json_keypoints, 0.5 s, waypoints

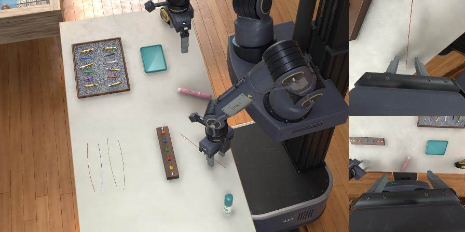R 369 -68 286, 0 0 -100, 0 -100 0, 110. L 345 239 19, -2 3 -100, -88 -47 0, 43. Camera 756 1206 1585, -17 -59 -79, -95 30 -2
{"right": {"points": [368.8, -67.8, 406.1, 369.1, -2.5, 286.2, 369.1, -132.5, 286.0]}, "left": {"points": [347.2, 235.0, 138.7, 317.1, 223.7, 18.8, 372.8, 253.7, 18.7]}}

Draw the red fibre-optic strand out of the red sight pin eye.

{"right": {"points": [368.8, -67.7, 406.2, 368.9, -2.6, 286.3, 368.9, -132.6, 286.1]}, "left": {"points": [346.6, 236.6, 241.4, 287.7, 208.8, 121.5, 402.0, 270.6, 121.5]}}
